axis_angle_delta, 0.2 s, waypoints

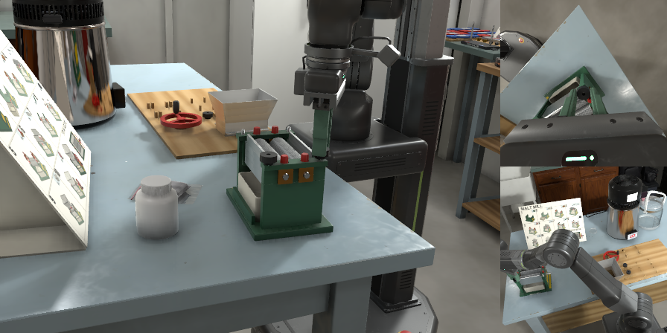R 414 520 975, 0 0 -100, 59 80 0, 25. Base. Camera 823 1241 1256, -35 -86 -36, -93 37 3

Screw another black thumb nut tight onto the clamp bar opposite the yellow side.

position: 0.0 0.0 0.0; rotation: 0.00 0.00 -1.00 29.5; gripper: 1.5
base: 0.0 0.0 0.0
